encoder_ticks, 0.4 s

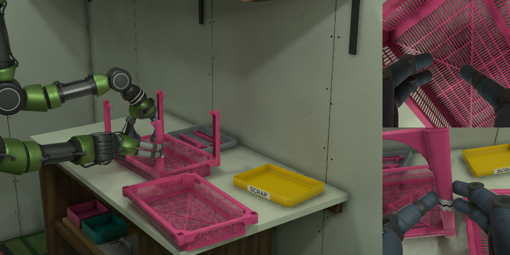R joints -30 -10 92 77 -32 18, 516 72 143, 89 34 -31, 36 -93 1, 15, tips 0 -17 145, 12 14 147, -12 15 146. L joints 8 -4 102 5 -57 148, 515 310 96, 6 26 -96, 96 -28 -1, 32, tips 0 25 145, 12 -24 146, -12 -24 147. Torso joints 732. Base. Camera 257 -1595 758, 20 93 -31, 98 -22 -2
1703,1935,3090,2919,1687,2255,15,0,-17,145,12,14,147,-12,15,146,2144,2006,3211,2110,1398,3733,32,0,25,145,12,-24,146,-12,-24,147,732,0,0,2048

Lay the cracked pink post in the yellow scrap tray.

1703,1929,3120,2881,1680,2300,1,0,-13,144,12,11,146,-12,11,145,2144,2006,3211,2110,1398,3733,33,0,26,145,12,-25,146,-12,-23,147,732,0,0,2048
